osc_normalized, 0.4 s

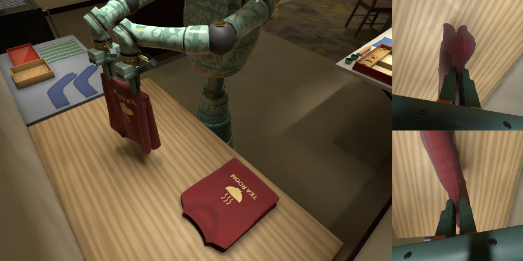R 564 -41 420, 9 1 -100, 98 20 9, 7. L 529 102 418, 8 0 -100, 98 20 8, 7. Base. Camera 810 786 949, -44 -52 -73, -77 64 0

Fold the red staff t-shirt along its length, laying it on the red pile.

[0.061, -0.049, 0.002, 0.020, -0.055, -0.223, 0.89, 0.188, -0.036, 0.000, 0.023, -0.053, -0.215, 0.88, 0.000, 0.000, 0.000]
